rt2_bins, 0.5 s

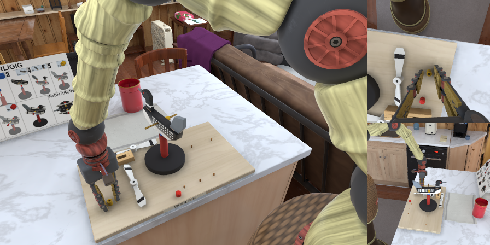R 559 266 45, 0 0 -100, -7 100 0, 31. Base. Camera 31 328 692, 67 -43 -60, -55 -84 -2

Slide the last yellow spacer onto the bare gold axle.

0 128 128 125 128 128 128 255 128 128 128
